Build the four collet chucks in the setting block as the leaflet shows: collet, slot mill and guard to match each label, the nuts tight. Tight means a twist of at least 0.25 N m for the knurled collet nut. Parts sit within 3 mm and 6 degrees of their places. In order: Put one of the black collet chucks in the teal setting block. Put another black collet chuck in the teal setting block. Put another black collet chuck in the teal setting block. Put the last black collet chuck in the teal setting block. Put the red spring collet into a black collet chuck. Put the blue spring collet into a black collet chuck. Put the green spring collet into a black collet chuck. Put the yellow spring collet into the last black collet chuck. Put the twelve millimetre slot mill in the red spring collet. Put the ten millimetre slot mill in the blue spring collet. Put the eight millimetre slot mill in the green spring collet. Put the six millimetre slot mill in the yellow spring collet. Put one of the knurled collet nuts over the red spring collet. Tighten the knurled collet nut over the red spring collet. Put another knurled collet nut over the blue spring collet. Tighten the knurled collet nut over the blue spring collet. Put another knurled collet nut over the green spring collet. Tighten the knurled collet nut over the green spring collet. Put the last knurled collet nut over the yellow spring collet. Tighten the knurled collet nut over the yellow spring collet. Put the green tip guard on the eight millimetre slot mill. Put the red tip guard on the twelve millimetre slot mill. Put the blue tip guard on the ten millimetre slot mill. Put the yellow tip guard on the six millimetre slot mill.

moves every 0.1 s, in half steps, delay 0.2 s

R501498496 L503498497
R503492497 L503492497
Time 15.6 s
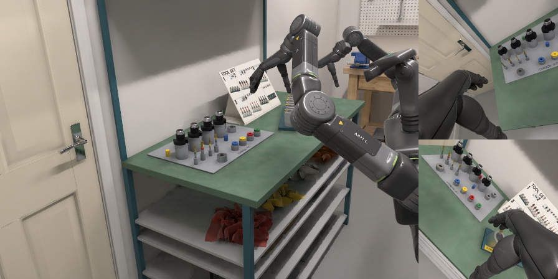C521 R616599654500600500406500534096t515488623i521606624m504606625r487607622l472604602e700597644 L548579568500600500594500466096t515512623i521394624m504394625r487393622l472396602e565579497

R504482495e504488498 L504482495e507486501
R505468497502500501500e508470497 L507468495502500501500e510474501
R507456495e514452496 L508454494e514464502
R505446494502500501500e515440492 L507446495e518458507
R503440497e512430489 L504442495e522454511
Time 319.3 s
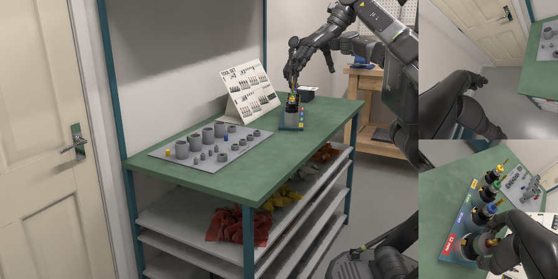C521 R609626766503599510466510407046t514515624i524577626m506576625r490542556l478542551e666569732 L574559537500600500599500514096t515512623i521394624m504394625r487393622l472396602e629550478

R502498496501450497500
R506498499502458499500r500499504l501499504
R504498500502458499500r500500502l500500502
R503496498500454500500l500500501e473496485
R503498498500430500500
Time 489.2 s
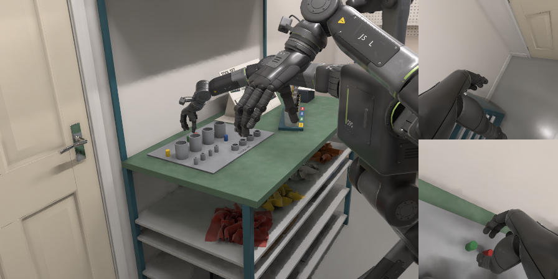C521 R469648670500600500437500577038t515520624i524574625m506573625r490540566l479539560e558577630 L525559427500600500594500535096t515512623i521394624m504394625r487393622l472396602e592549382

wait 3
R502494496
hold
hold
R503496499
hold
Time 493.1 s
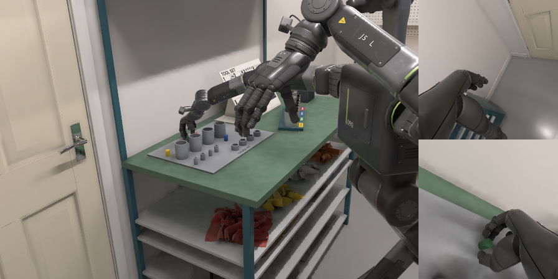C521 R468657667500600500435500576026t516525624i524567625m506565625r490540566l479539560e555581627 L525559427500600500594500535096t515512623i521394624m504394625r487393622l472396602e592549382

Rt500503500i500496500m500495500
Rt500503500i500496500m500495500
Rt500504500i500496500m500495500
Rt500504500i500495500m500495500
Rt500499500i500495500m500500499
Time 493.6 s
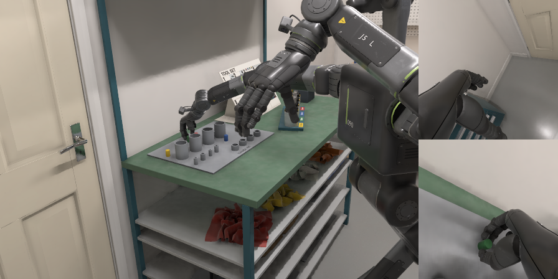C521 R468657667500600500435500576015t515529624i524561625m506558625r490540566l479539560e555581627 L525559427500600500594500535096t515512623i521394624m504394625r487393622l472396602e592549382

Ri500497500m500501499
R501494498t501507498i499499499m500496498r500500499l500500499e496494498
R501486498t501513497i499498498m500493498r500500497l501500497e500488500
R501474498t501509498i499499499m500495499
R503464499t500508498i499497499r500500497l501500497
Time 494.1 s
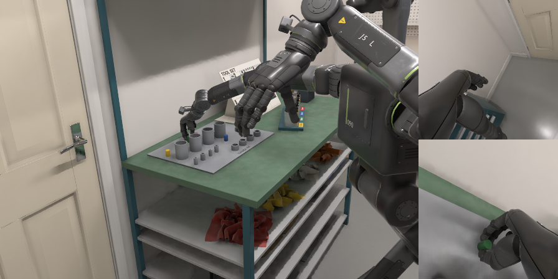C521 R468657667500600500435500576013t515529624i524557626m506556625r490540566l479539560e555581627 L525559427500600500594500535096t515512623i521394624m504394625r487393622l472396602e592549382

R503464499t500509498i499495499m499494498r500500497l501500497
R503470499t500510498m499494497r500500497
R501482498r500500497l500500498
Rr500501497l500500498
Rl500500498
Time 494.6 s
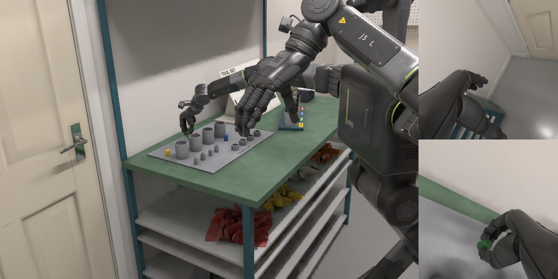C521 R468651667500600500435500576011t516531624i524558625m506555626r490540561l479539555e556577629 L525559427500600500594500535096t515512623i521394624m504394625r487393622l472396602e592549382

hold
Rt499510497r500501498l500501498
R503494497
R507476499500504500500
R515456505500510500500r500501499l500501499
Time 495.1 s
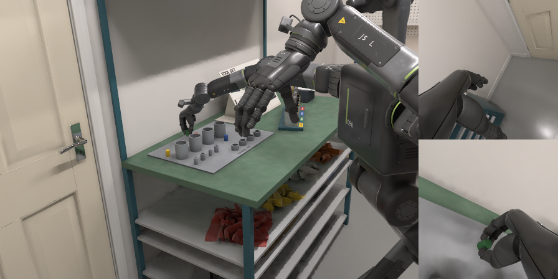C521 R468650667500600500435500576011t516531624i524558625m506555625r490541558l479540552e556577629 L525559427500600500594500535096t515512623i521394624m504394625r487393622l472396602e592549382

R537440515500518500500
R565436525500524500500
R590444534502532501500m500494497r499501499l500501500
R601456539502536501500t500512497i499495498m500493497
R603468540501540498500t500513496i499494498m500492496
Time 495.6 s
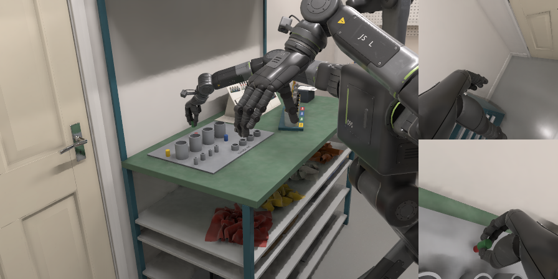C521 R479637672500600501449499586010t515531624i524558625m506555625r490542556l478541551e568570637 L525559427500600500594500535096t515512623i521394624m504394625r487393622l472396602e592549382

R599472538501540498500t500514496
R592474535501540498500m499492496
R588476533501540498500
R586476534501542498500
R582476532501540498500
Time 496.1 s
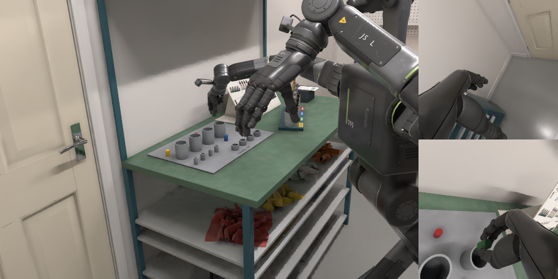C521 R501631681500600502477499597010t515531624i524557625m506555625r490543556l478542551e583572643 L526559427500600500594500535096t515512623i521394624m504394625r487393622l472396602e592549382

R580478532500540496500
R579478529500540496500
R579478529501540498500
R578478531501540498500
R576478530501540498500
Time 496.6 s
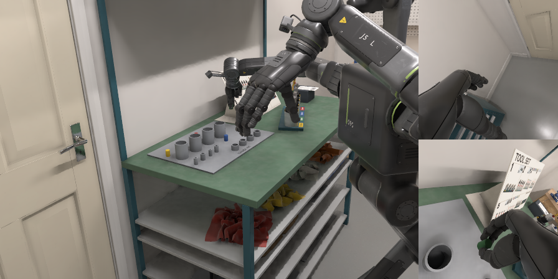C521 R521626689502600501512498599010t515531624i524557625m506555625r490543556l478542551e594575646 L526559427500600500594500535096t515512623i521394624m504394625r487393622l472396602e592549382

R576478530502542496500
R576478530502542496500
R578478531499540497500
R578478531499540497500
R580476532501540498500t499511497i499496499m500493497
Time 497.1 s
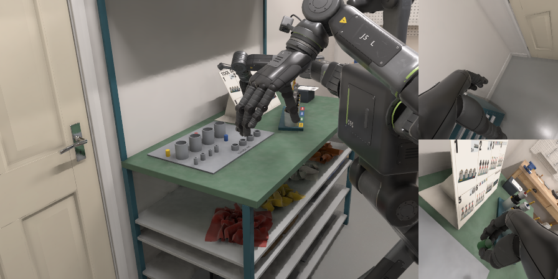C521 R541621697504600501546497589010t515531624i524557625m506555625r489543556l478542551e601578647 L526559427500600500594500535096t515512623i521394624m504394625r487393622l472396602e592549382

R580476532502540496500t499513496i499495498m500492496e514514498
R584476533502540496500i499494498
R587476535499540497500m499492496
R591474537499540497500
R597474539499540497500e516482503
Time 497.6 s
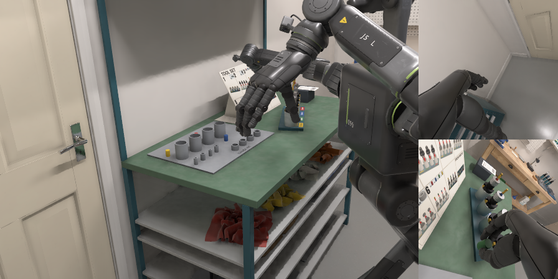C521 R562616706505600499574497568010t515531624i524557625m507555625r490543556l478542551e606581647 L526559427500600500594500535096t515512623i521394624m504394625r487393622l472396602e592550382

R603472540502540496500e516472503
R605472540502536496500e513472501 Le502496501
R600472541501532498500e506476501 Le502498501
R587480535501524498500e500478500
R567488526501516498500e503480499
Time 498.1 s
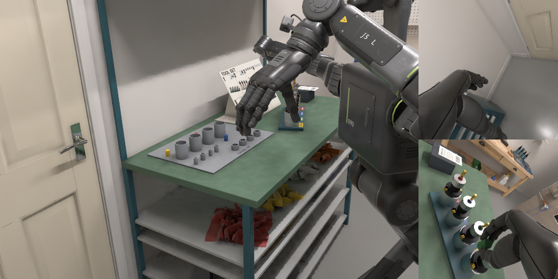C521 R587610717506600497592496540010t515531624i524557625m506555625r489543556l478542551e610577647 L526559427500600500594500535096t515512623i521394624m504394625r487393622l472396602e593549382

R539500515e504488500
R517506506t499509498i499497499m500494497e506494501
hold
R499500497
Rm499494497
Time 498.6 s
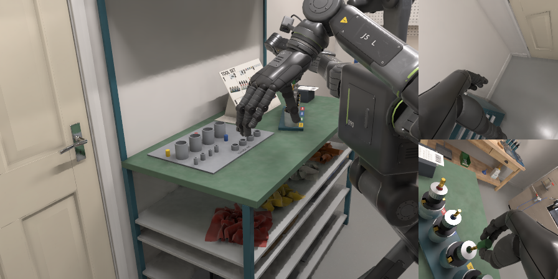C521 R600609722506600496595496531010t515531624i524557625m507555625r489543556l478542551e611573647 L526559427500600500594500535096t515512623i521394624m504394625r487393622l472396602e593549382

hold
hold
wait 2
R495496498
hold
hold
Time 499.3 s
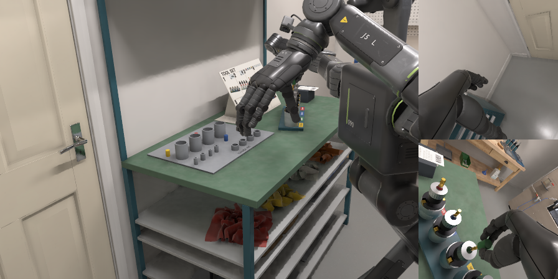C521 R600609722506600496595495531010t515531625i524557625m506555625r489543556l478542551e611573647 L526559427500600500594500535096t515512623i521394624m504394625r487393622l472396602e593549382

hold
R496498498
R494498499
R494500499
R495502498e495492502
R497506497
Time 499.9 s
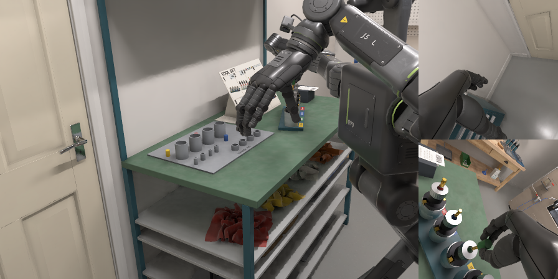C521 R599609722506600496595495531010t515531625i524557625m506555625r489543556l478542551e610573647 L526559427500600500594500535096t515512623i521394624m504394625r487393622l472396602e593549382

R499506497
R499506497
R499504497
R499502497
hold
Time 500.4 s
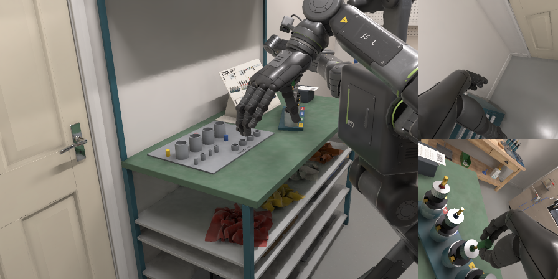C521 R598611722506600496595495531010t515531625i524557625m506555625r489543556l478542551e610572647 L526559427500600500594500535096t515512623i521394624m504394625r487393622l472396602e593549382

hold
hold
hold
R499512497
R498524499
R498524499t500510497
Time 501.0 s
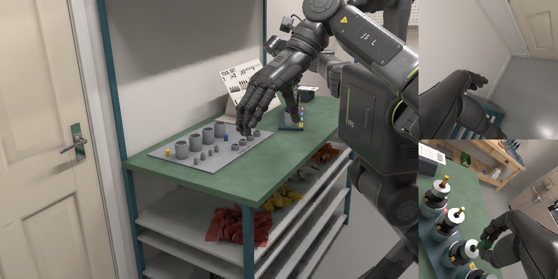C521 R599612722506600496595495531010t515531625i524557625m506555625r489543556l478542551e610572647 L526559427500600500594500535096t515512623i521394624m504394625r487393622l472396602e593549382

R496516498
R497508497
hold
R499500497t500511497i499496498m500493497
Rt500512496i499495498
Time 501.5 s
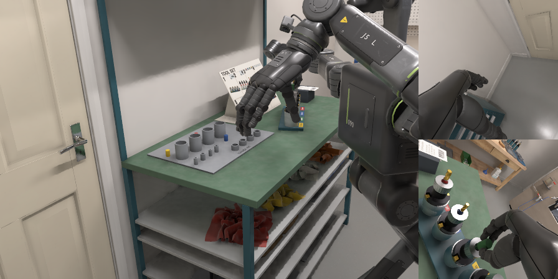C521 R598617722506600496595495531010t515531624i524557625m506555625r489543556l478542551e611573647 L526559427500600500594500535096t515512623i521394624m504394625r487393622l472396602e593549382

Rt501514496m500492496
Rt500507498i499497499m499496498
Rt500500501i500500501m499500500
Rt500499500i500501500m500501500
Rt500498500i500502500m500502500
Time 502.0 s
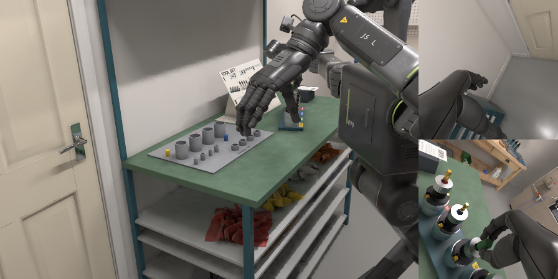C521 R599617722506600496595495531010t515531624i524557625m507555625r489543556l478542551e611573647 L526559427500600500594500535096t515512623i521394624m504394625r487393622l472396602e593549382

Ri500502500m500502500
Rt500498500i500503500m500503500
Rt500493500i500509500m500512500r500499504l501499503
Rt500489500i500513500m500516500l500499503
Rt500493500r501497504l501498506
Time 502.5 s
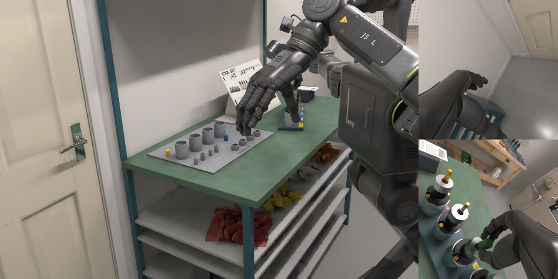C521 R598617722506600496595495531017t515528624i524561625m506559625r490543556l478542551e611573647 L526559427500600500594500535096t515512623i521394624m504394625r487393622l472396602e593549382

Rt500498500m500506500r500499505l500500503
Rr500499505l500500503
Rr500500504l500500502
R497486497
R497466497500496500500r500500502
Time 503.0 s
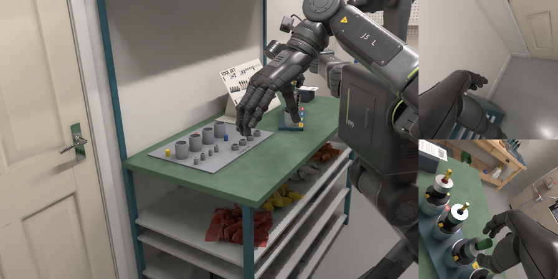C521 R599617722506600496595495531038t515520624i524573626m506573625r490540563l478540557e611573647 L526559427500600500594500535096t515512623i521394624m504394625r487393622l472396602e593549382

R478452490500490500500r500500501l501500501
R448452479502482501500
R417472465502472501500l500499501
R398500459502466501500l500499501
R390522457500462500500
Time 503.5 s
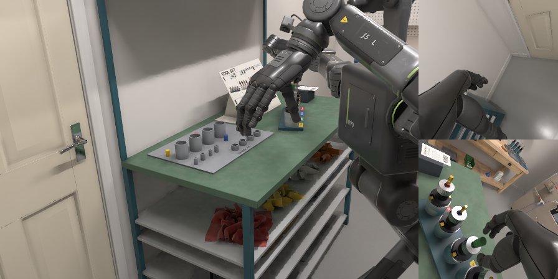C521 R594610721506600497593496537038t515520625i524573626m506573625r490540566l479540559e611572647 L526559427500600500594500535096t515512623i521394624m504394625r487393622l472396602e593549382

R386530455499458502500
R391530455499454502500
R393530456501452503500
R391530455498450504500
R390530457498448504500
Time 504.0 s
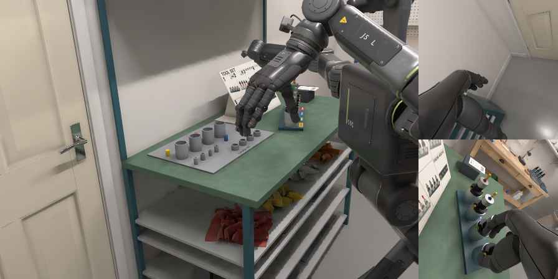C521 R568614711506600499575496566038t515520625i524573626m506573625r490540566l478539560e610572647 L526559427500600500594500535096t515512623i521394624m504394625r487393622l472396602e593549382

R390530457498446504500
R393532456501446503500
R393530456501446503500
R392530458498446504500
R392530458498446504500
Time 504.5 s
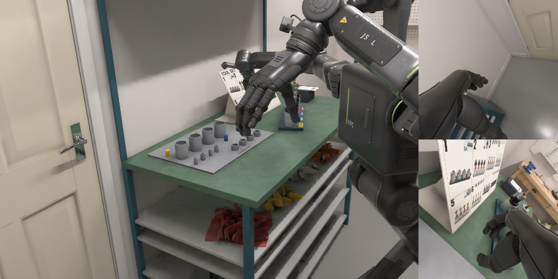C521 R541622700504600501539497592038t515520625i524573626m506573625r490540566l478539560e603573647 L526559427500600500594500535096t515512623i521394624m504394625r487393622l472396602e593549382

R392530458498448504500
R393530456499450502500
R394530459499452502500
R392530458499454502500
R392530458499456502500e433516479
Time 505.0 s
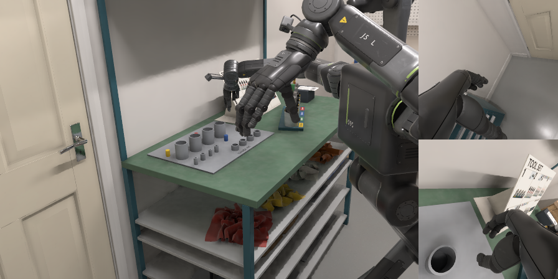C521 R514631690502600501494499600038t515520625i524573626m506573625r490540566l478539560e592577646 L526559427500600500594500535096t515512623i521394624m504394625r487393622l472396602e593549382

R392532458499460502500
R394532459501466503500
R409538463499472502500
R427542472499480502500
R457538483501488503500
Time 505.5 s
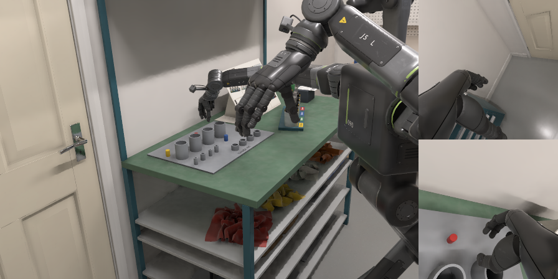C521 R486639679501600500458500591038t515520625i524573626m506573625r490540566l478539560e574582639 L525559427500600500594500535096t515512623i521394624m504394625r487393622l472396602e593549382

R482528492
R498514499
hold
R503498499
hold
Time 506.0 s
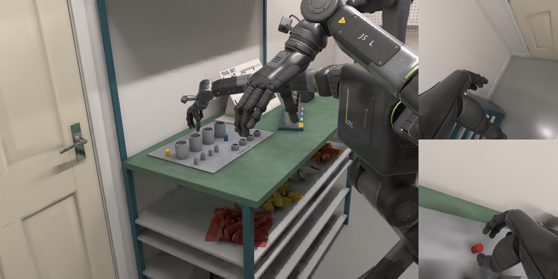C521 R475648675500600500449500586038t515520625i524573626m506573625r490540566l478539560e564586633 L525559427500600500594500535096t515512623i521394624m504394625r487393622l472396602e593549382

hold
hold
R503496499
R505496498
hold
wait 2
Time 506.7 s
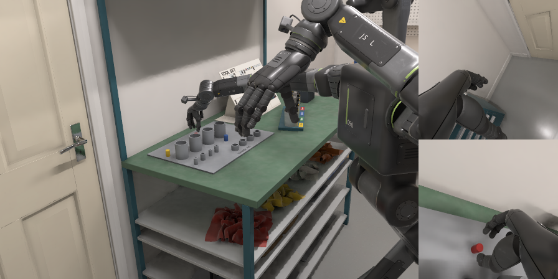C521 R476648675500600500449500586038t515520625i524573626m506573625r490540566l478539560e564586634 L525559427500600500594500535096t515512623i521394624m504394625r487393622l472396602e593549382

hold
Re496490500
Re496480500
Re496476500
Re494478499
Re492478499
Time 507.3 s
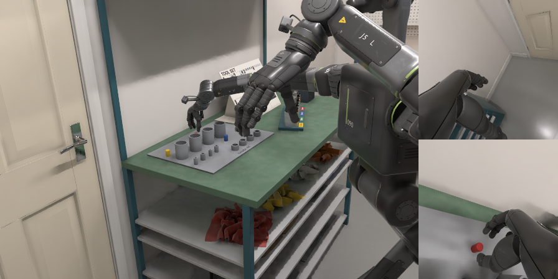C521 R476648675500600500449500586038t515520625i524573626m506573625r490540566l478539560e564585634 L525559427500600500594500535096t515512623i521394624m504394625r487393622l472396602e593549382

Re490478498
Re493476497
Re493480497
Re489478495
Re487480494
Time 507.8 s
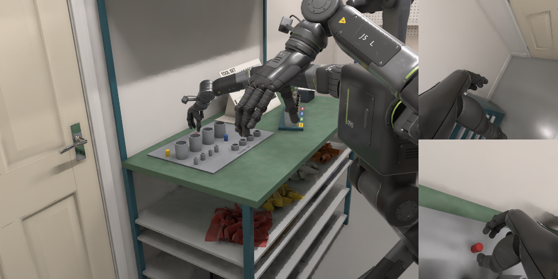C521 R476648675500600500449500586038t515520625i524573626m506573625r490540566l478539560e563579633 L525559427500600500594500535096t515512623i521394624m504394625r487393622l472396602e593549382

Re488476492
Re486476492
Re486478492
Re485478489 Le500502500
Re487480490
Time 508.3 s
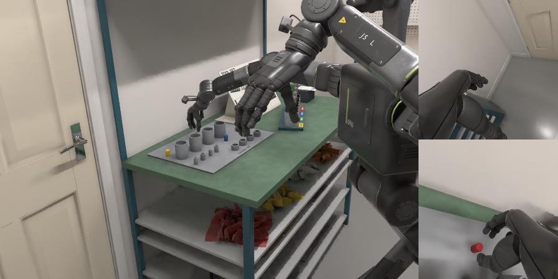C521 R476648675500600500449500586038t515520625i524573626m506573625r490540566l478539560e560573632 L525559427500600500594500535096t515512623i521394624m504394625r487393622l472396602e593549382

Le496504500
Re495494496 Le496504500
hold
hold
R503496499
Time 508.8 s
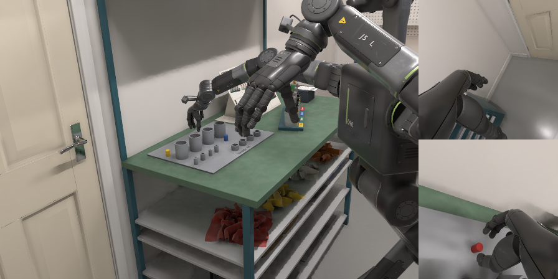C521 R476649675500600500449500586038t515520625i524573626m506573625r490540566l478539560e558570630 L525559427500600500594500535096t515512623i521394624m504394625r487393622l472396602e592550382

hold
R503500499
R501510498
R502518496
R502524496e495518498
R502524496e497524501
R501526498e495524498
